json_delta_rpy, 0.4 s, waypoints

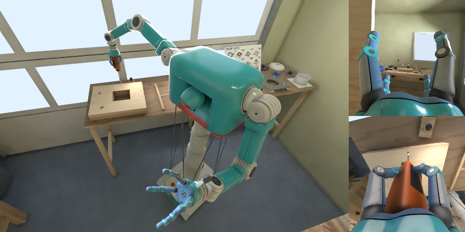R 154 -821 257, 3 -2 -100, -20 98 -3, 35, tips 0 -24 122, 25 0 121, 0 25 121, -24 0 122. L 514 280 420, 83 -24 51, -55 -52 65, 126, tips 0 73 123, 73 0 123, 0 -73 123, -73 0 123. Base. Camera 609 419 910, -47 -53 -70, -77 64 3

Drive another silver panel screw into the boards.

{"right": {"position": {"x": 0.3, "y": -1.5, "z": -2.1}, "rotation": {"roll": -0.2, "pitch": 0.1, "yaw": 0.0}, "grip": 0.16, "thumb": {"thumb_x": 0.0, "thumb_y": 29.1, "thumb_z": -18.0}, "index": {"index_x": -41.9, "index_y": 0.0, "index_z": -35.0}, "middle": {"middle_x": 1.0, "middle_y": -42.0, "middle_z": -34.0}, "ring": {"ring_x": 40.1, "ring_y": 0.0, "ring_z": -29.1}}, "left": {"position": {"x": 0.5, "y": 0.3, "z": -0.3}}}
